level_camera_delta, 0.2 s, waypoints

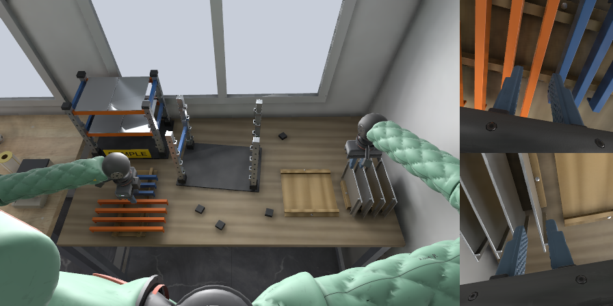R 433 928 616, 6 100 0, -100 6 1, 24. L -398 1023 553, 0 100 0, 1 0 100, 32. Base. Camera 1107, -2 81 59, 100 3 0

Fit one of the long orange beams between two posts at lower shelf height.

R500500500 L481523500500500500500 B500500500
